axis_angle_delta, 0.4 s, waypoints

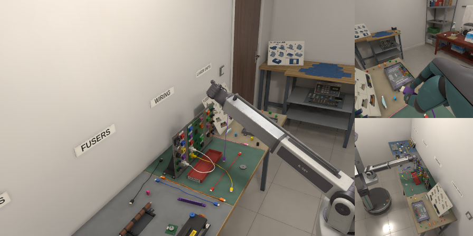R 670 -500 1235, 29 -58 -77, -89 -45 0, 0, tips 17 35 123, 16 61 122, 7 33 72, -8 29 66, -17 31 58. Base. Camera 373 1015 1964, 34 -81 -47, -93 -35 -6

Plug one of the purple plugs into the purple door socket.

position: -0.3 0.4 3.9; rotation: -0.03 -0.08 1.00 0.5; thumb: 0.1 1.0 -0.3; index: 0.1 -0.8 -0.2; middle: 0.0 0.0 0.0; ring: 0.0 0.0 -0.1; little: 0.0 0.0 0.1
base: 0.0 0.0 0.0
